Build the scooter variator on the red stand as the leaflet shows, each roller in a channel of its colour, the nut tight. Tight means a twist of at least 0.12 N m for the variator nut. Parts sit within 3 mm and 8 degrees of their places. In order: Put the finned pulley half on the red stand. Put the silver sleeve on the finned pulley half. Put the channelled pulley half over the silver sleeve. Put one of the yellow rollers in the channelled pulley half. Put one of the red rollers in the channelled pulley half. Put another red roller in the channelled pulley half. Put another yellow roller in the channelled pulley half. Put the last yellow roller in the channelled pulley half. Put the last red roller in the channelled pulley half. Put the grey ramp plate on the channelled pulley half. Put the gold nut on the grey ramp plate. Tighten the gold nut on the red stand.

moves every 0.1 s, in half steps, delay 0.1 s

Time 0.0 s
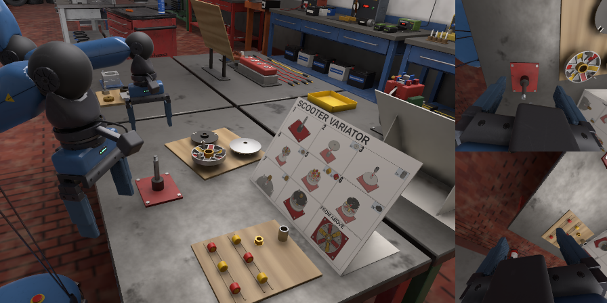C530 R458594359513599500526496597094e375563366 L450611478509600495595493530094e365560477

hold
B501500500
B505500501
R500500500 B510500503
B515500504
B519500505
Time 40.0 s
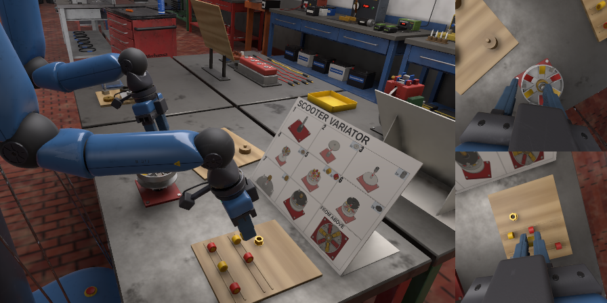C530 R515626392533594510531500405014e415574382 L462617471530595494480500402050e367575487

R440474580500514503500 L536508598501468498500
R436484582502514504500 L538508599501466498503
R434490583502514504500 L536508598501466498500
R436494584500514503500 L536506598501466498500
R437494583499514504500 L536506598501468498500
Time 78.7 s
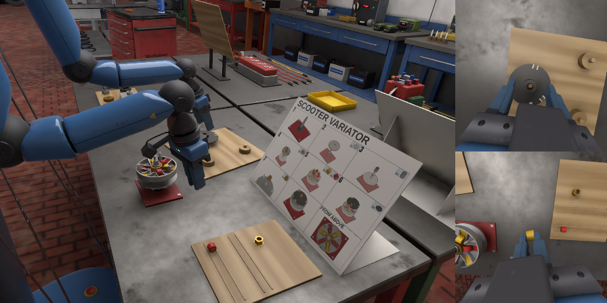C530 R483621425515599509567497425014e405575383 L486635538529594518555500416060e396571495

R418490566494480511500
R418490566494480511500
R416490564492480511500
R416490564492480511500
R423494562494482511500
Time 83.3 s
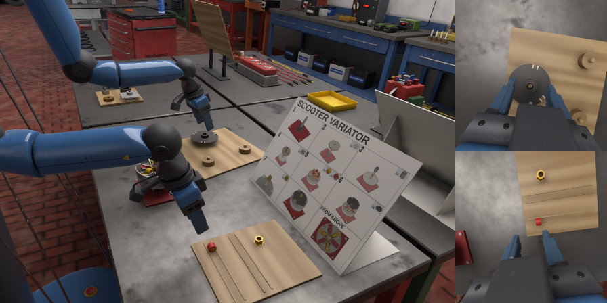C530 R493635396529595515544501410044e396575381 L486635537529594518555500416060e396571495

R512536491500504497500
R503520500
hold
hold
R500500500
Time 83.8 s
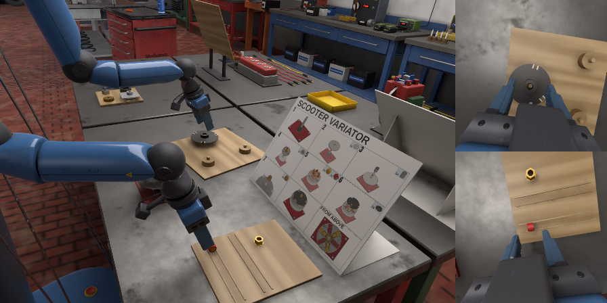C530 R494640395530594514542500409044e397575381 L486635538529594518555499416060e396571495

R502502501500500500492
R506514502
R509526504500502500487
R509528504
R509526504500502500484
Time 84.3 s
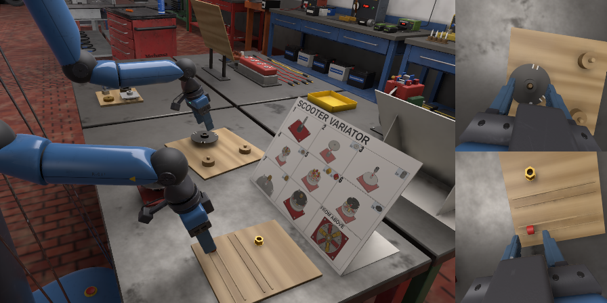C530 R496645395530594514541500409031e399575381 L486635538529594518555500416060e396571495

R508522503
R506518502
R503510502
hold
hold
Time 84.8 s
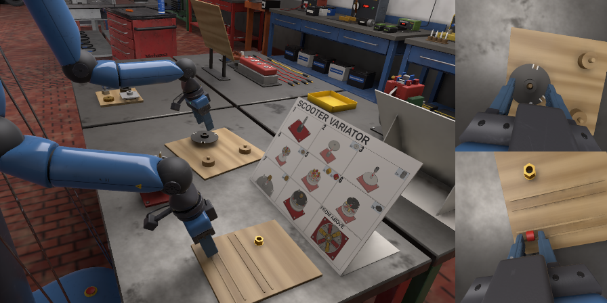C530 R497649396530594514541500409028e402575381 L486635538529594518555500416060e396571495

R498500499500500500482
hold
hold
R500500500
hold
hold
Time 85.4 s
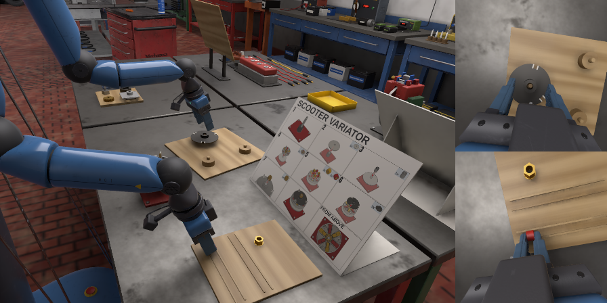C530 R497649396530594514541500409014e402575381 L486635538529594518555500416060e396571495

R500500500500500500496
R500500500500500500505
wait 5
R499478502
R495454506499502502500
R480436523498506506500
R464428541498512509500
R454426553499516512500
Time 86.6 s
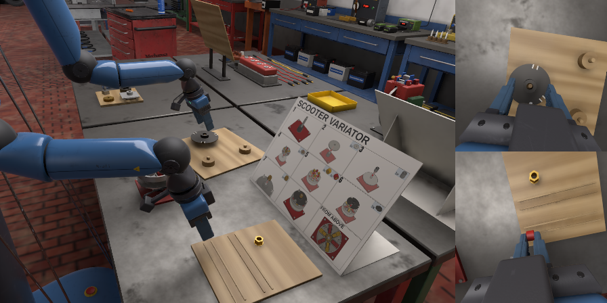C530 R493636401528595511536500407014e398575381 L486635538529594518555500416060e396571495

R450430560498516513500
R445442569498516513500
R440458575500516513500
R435474579500516513500
R433484582498516513500
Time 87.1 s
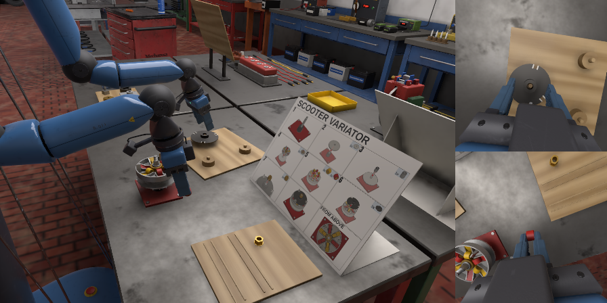C530 R477622420518598506521502402014e397575379 L486635538529594518555500416060e396571495

R432488586498516513500
R432490586499514514500
R430490585499514514500
R430490585500516513500
R432490584500516513500
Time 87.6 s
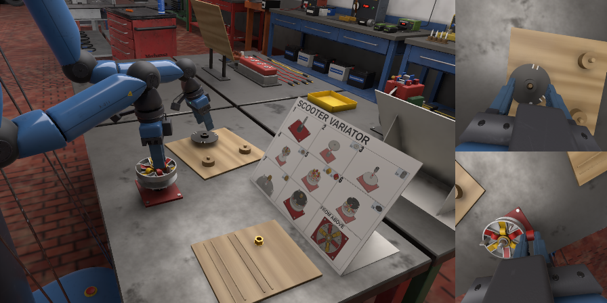C530 R458619443508600501506501400014e402575383 L486635538529594518555500416060e396571495

R436494582499514512500
R449512564498512509500
R463532545500508507500
R482540524501504506500
R494536508
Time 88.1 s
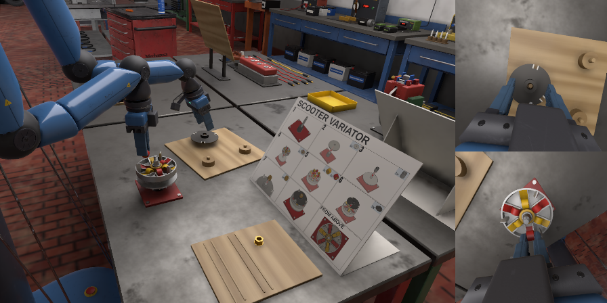C530 R447622458501600499497499400014e405574390 L486635538529594518555499416060e396571495

R498520499
hold
R500500500
hold
hold
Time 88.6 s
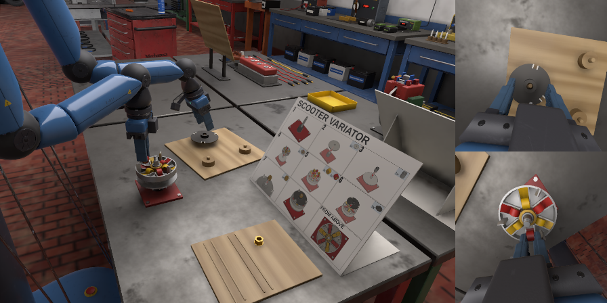C530 R446626458500600500496500400014e405574390 L486635538529594518555500416060e396571495

R500508503500504500500
R499518504500508500500
R498520503
R499516502
R500514500
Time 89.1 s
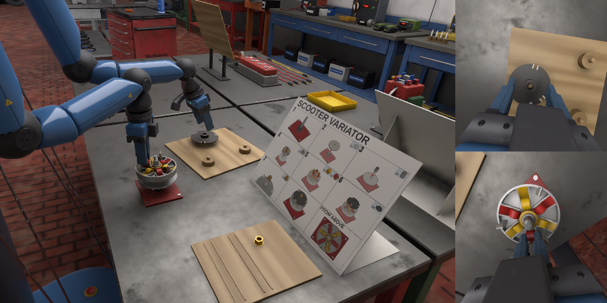C530 R446630459500600500493500400014e406574390 L486635538529594518555500416060e396571495

R500512500500502500510
R500508500500502500504
hold
hold
hold
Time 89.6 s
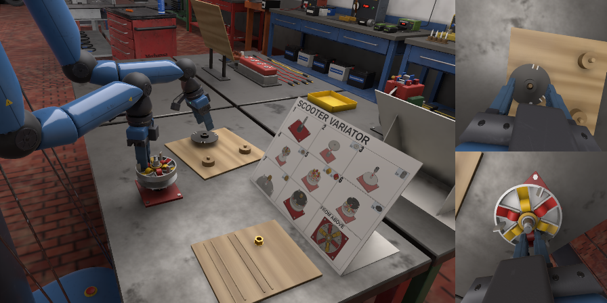C530 R446632459500600500492500400022e406574390 L486635538529594518555500416060e396571495

hold
hold
hold
R500498500 L500502500500500500494
R500482500 L501514498
R500462500 L501528498502502501486
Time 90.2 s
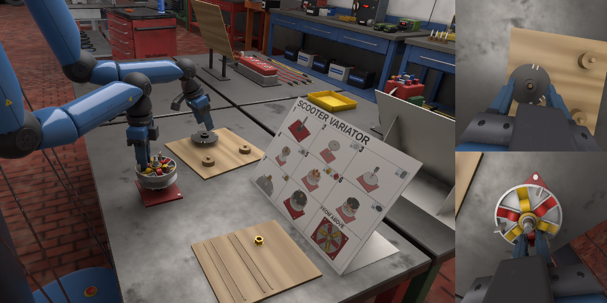C530 R446632459500600500492500400018e406574390 L486636538529594518555500416060e397571495

R501446498500498500500 L500532500
R506440495500496500503 L500530500500500500500
R523454483498484499500 L498524499
R543476470498472499505 L498516499
R556494462498466499500 L500508500
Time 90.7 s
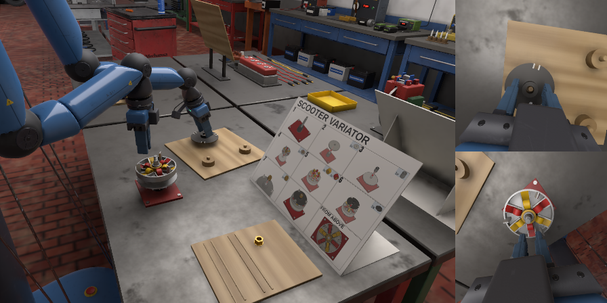C530 R450619457501600500501500400023e407574391 L486644537528594519554500416046e398571496

R560504460497464498500 L500502500500500500478
R557508461497464498500 L500500500
R557508461497464498505
R557506461498464496500
R556506462498464496500
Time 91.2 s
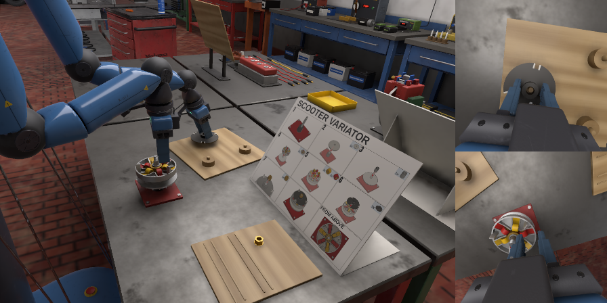C530 R466620446502600498535498406028e410574390 L487645537528594519554500416031e398571496

R558506464498464496500
R559506462498464496505 L500500500500500500492
R557506461497464498500
R556506462497464498500
R556506462498464496500
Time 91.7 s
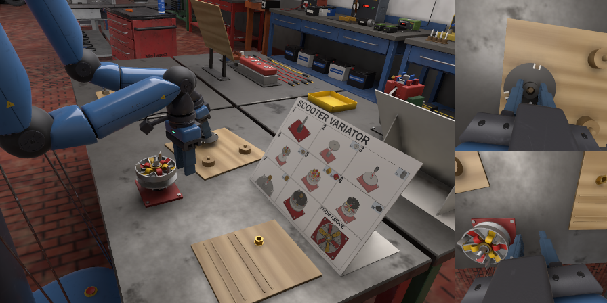C530 R483622435505600498565495424033e415573391 L487645537528594519554500416031e398571496

R557506461498464496505
R559506462497464498500
R558506464497464498503
R556506462500464497500
R556506462500464497500
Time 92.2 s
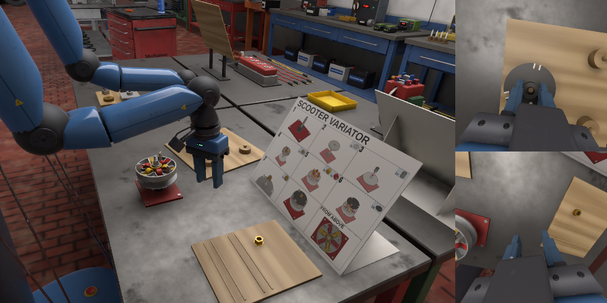C530 R499624424508600499587493451041e423571391 L487645537528594519554500416031e398571496

R556506462498464496500
R556506462497464498505
R558506464497464498500
R558506464498464496503
R556510462498464496500
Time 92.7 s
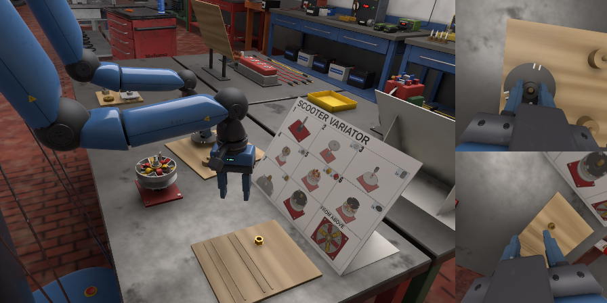C530 R515626414510600501598490484049e433568390 L487645537528594519554500416031e398571496

R556520462498464496500
R550542467497470498500
R537558475498476499500
R520554487500486497500
R506540495
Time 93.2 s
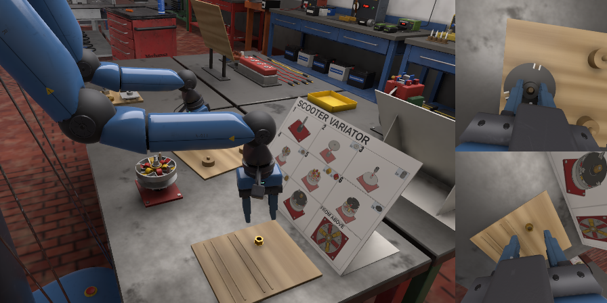C530 R528636405511599502599489512049e444563389 L487645537528594519554500416031e398571496

R500522500
R499506502500500500500
hold
hold
L498480499
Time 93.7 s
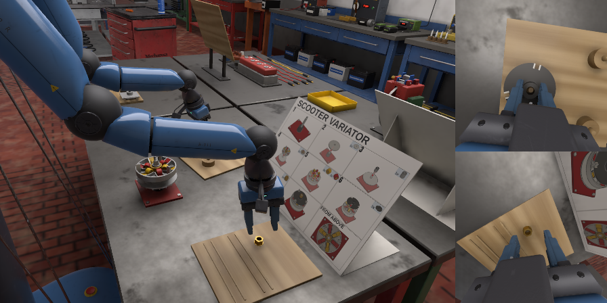C530 R528641405512599502598488513049e445562389 L487645537528594519554500416031e398571496

L496458495500504500500
L495436484500514500500
L490420470500522500500
L486412459500530500500
L483414449500534500500
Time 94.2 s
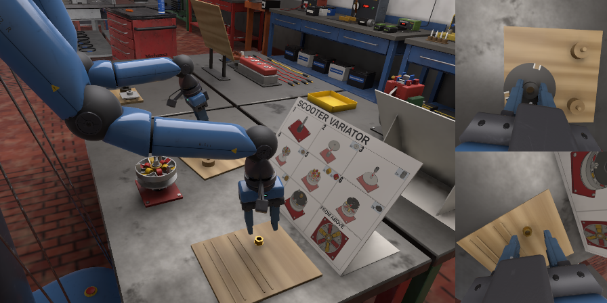C530 R528641405512599502598488513049e445562389 L484627531531594514540500409031e392573493

L478432433500534500500
L472452418500534500500
L468472410500534500500
L464486402498534499500
L463494399498534499500
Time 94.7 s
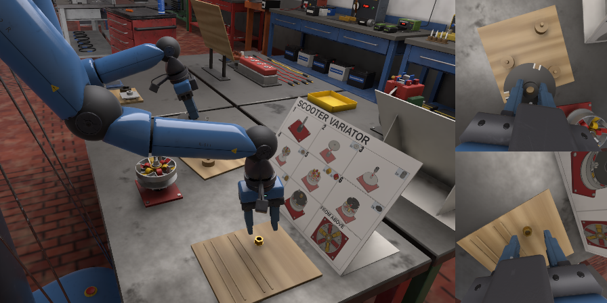C530 R528641405512599502598488513049e445562389 L476615509534594503509500400031e380575487

L462494401500532500500
L461494400500532500500
L461496400499532502500
L463496399497532500500
L463494399498532499500
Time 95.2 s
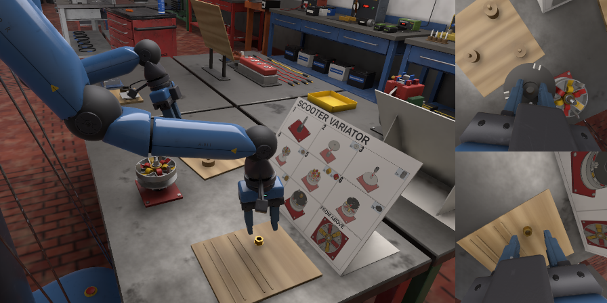C530 R528641405512599502598488513049e445562389 L467614484533594494482501402031e370575485

L462494401498532499500
L463496407499532502500
L470502424499526502500
L480510444498518499500
L489520469498510499500
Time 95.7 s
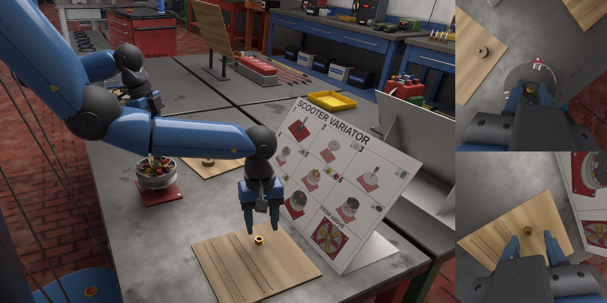C530 R528641405512599502598488513049e445562389 L457615459531594485455501411031e363574489

L496524489
L500514497
L498504499
hold
hold
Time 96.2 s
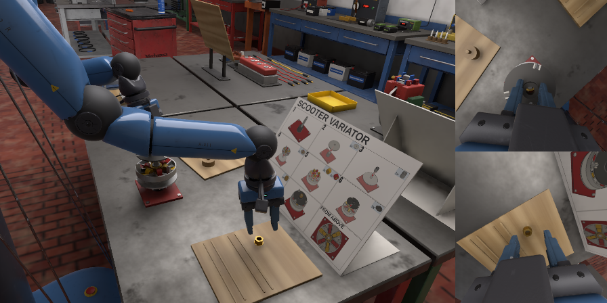C530 R528641405512599502598488513049e445562389 L456618458530594484453500412031e362574489

R498504499500512503497 L501506498
R498510499500522507500 L503516500
R498514499500526507500 L503520500
R497516498501528508500 L500518500
R497516498500530510491 L498516499
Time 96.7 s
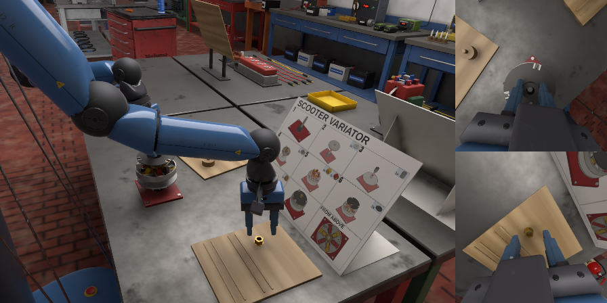C530 R528644404506600501600494494046e449560390 L457623457530594484453500412031e362574489

R496516499498530509488 L498516499
R496518499500524507500 L500514500
R498520499501518506500 L499512502
R498520499500510503500 L500512500
R498516499 L500510500
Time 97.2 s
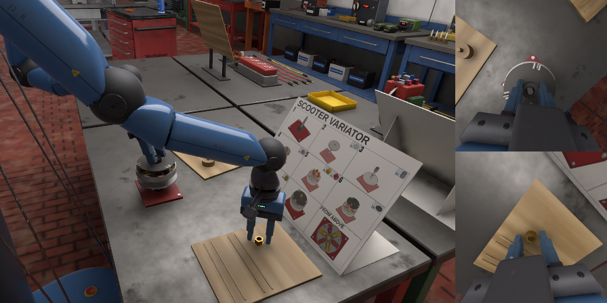C530 R527649404500600500597500474034e456555391 L457627457530594484453500412031e362574489

R500508500 L500504500
R500502500
hold
R500500500500500500478
R500502500
hold
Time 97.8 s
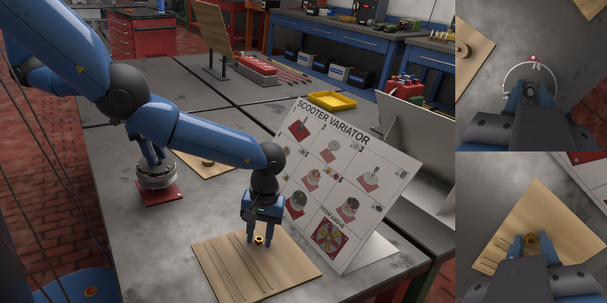C530 R527651404500600500597500474034e458553392 L457628457530594484453500412031e362574489

hold
R500498500
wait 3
R500500500500500500493
R500500500500500500504
hold
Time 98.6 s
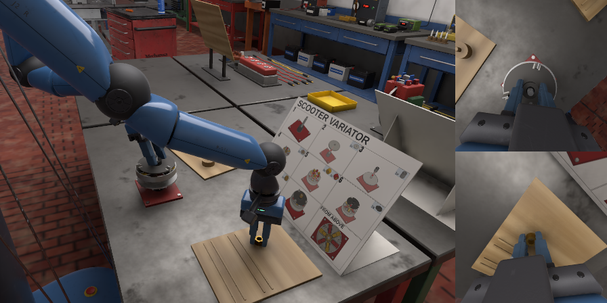C530 R527651404500600500597500474018e458553392 L457628457530594484453500412031e362574489

hold
hold
hold
hold
L498500499500500500513
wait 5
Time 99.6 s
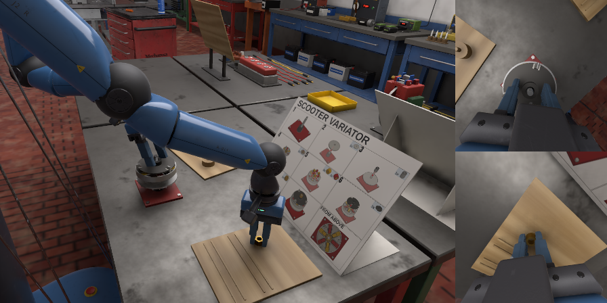C530 R527651404500600500597500474019e458553392 L457628457530594484453500412044e362574489

R499488502 L500488500
R499468502500498500500 L500470500
R491448506500490500500 L502452507500498500500
R480430513500476500500 L507438518500494500500
R472422517500468500500 L514440541500486500503
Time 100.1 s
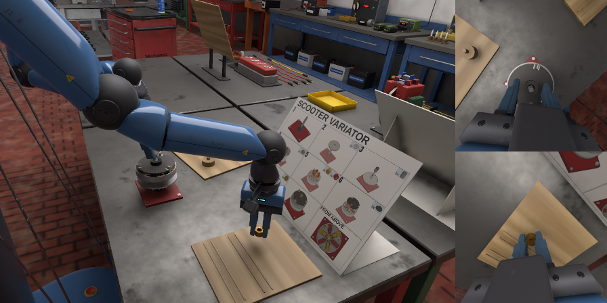C530 R525640406501600500598499483019e449560391 L457618459531594485455500411044e363574489

R470420520499464502500 L527458571500476500500
R466428525499464502500 L535472587500470500505
R461438531500464503500 L537478593500466500500
R453452535500464503500 L539478595502466501508
R446464542500462500500 L537476593502466501500
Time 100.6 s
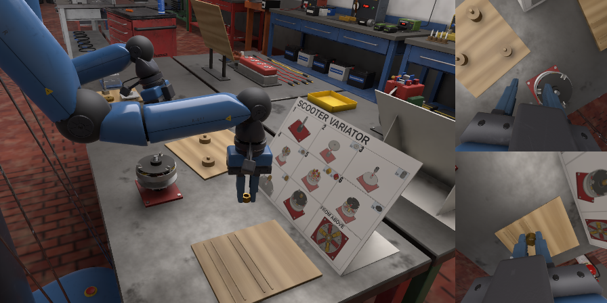C530 R515621413500600500599500517019e438566392 L466609482534594493481499402052e370575486

R438476546500462500500 L536476595503466500500
R430488550500464503500 L534476594503466500500
R426494554500464503500 L534474594500466500505
R428496556500464500500 L536476595500466500500
R428498556500464500500 L537478591503468500500
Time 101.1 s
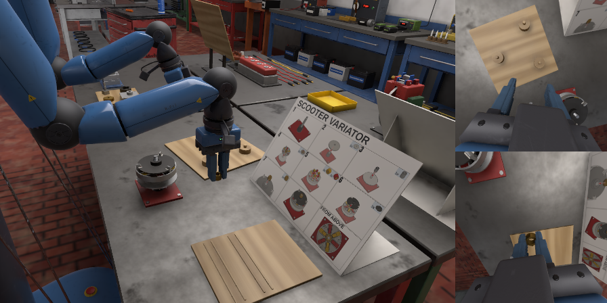C530 R498617426500600500588500547019e427570393 L475603505534594503511499401057e380575487

R426498554502464501500 L533478583502470501500
R427498553502464501500 L525480567500476500503
R427496553500464500500 L517486548501484498500
R427496553499464502500 L509492527503490500500
R426496554500466503500
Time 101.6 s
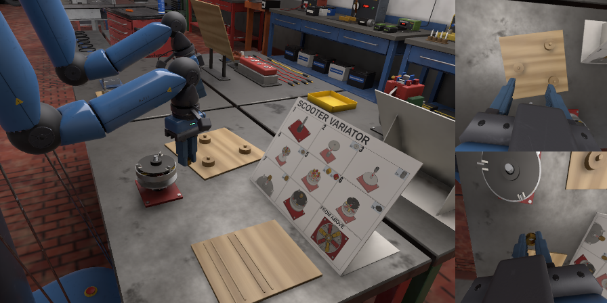C530 R476617442501600499564500577019e415573393 L483598524532594511533500406060e394572493

R428496556502466501500
R427496553502464501500 L498500499
R434500548502466501500
R447506540500474500500
R464516528500482500500
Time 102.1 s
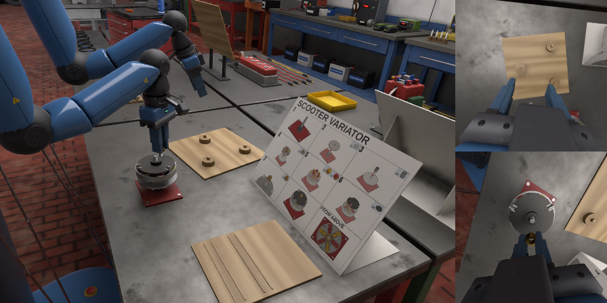C530 R457617456501600500537500593019e410573394 L483598524532594512533500406060e394572493

R483524512
R495522504502498501500
hold
hold
hold
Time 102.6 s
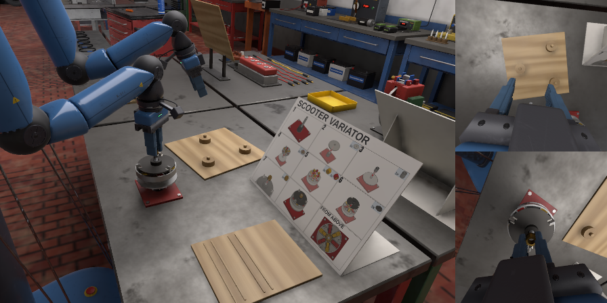C530 R455621458500600500533500594019e409573393 L483598524532594512533500406060e394572493

hold
R500502500
R502506501
R502508501
R503508500
R501508498
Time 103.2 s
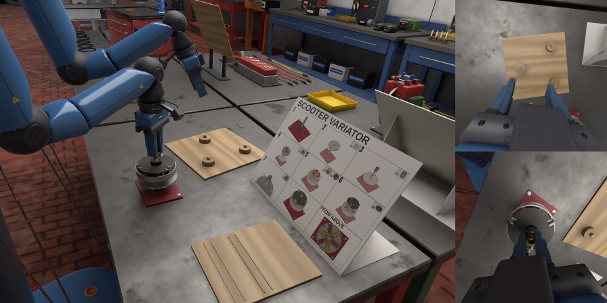C530 R455622458500600500533500594019e409573394 L483598524532594512533500406060e394572493

R500508500
R499508502
R500508500
R500506500
hold
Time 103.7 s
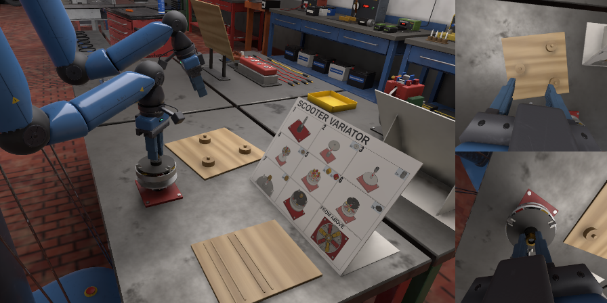C530 R455624458500600500533500594019e409573393 L483598524532594512533500406060e394572493

hold
R500504500500544500500
R500504500500588500500
R500504500500602500500
R500504500500602500500
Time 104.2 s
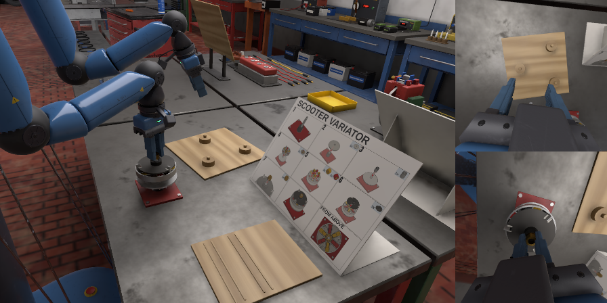C530 R455624458500600500576500565019e409573393 L483598524532594512533500406060e394572493

R500504500500604500500
R500504500500604500500
R500504500500604500500
R502504501500604500500
R502504501500604500500
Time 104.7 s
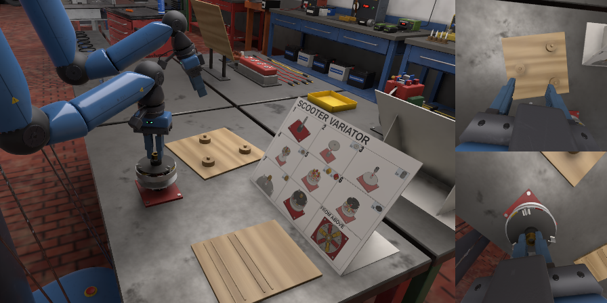C530 R455624458500600500596500472019e409573394 L483598524532594512533500406060e394572493

R502504501500604500500
R502504501500604500500
R502504501500604500500
R502504501500604500500
R502504501500604500500
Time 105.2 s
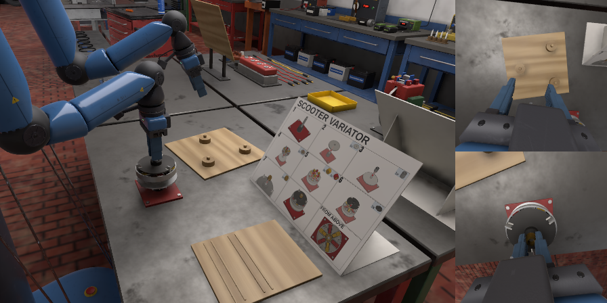C530 R455624458500600500539500408019e409573394 L482598524532594512533500406060e394572493

R502504501500604500500
R503504500500604500500
R503504500500604500500
R503504500500604500500
R503504500500604500500
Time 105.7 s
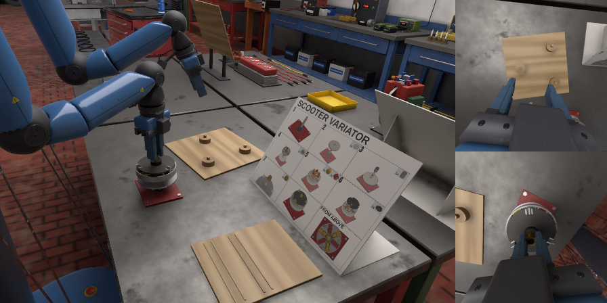C530 R455625458500600500436500423019e409573394 L482598524532594512533500406060e394572493

R501504498500604500500
R501504498498604499500
R501504498498604499500
R501504498500604500500
R501504498500598500500
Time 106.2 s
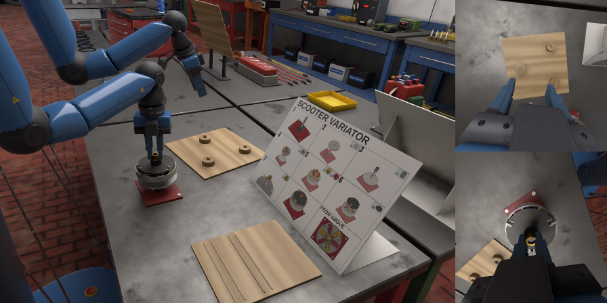C530 R455625458500600500401500511019e409573394 L483598524532594512533500406060e394572493

R501504498500560500500
R501504498500522500500
hold
hold
R500500500
hold
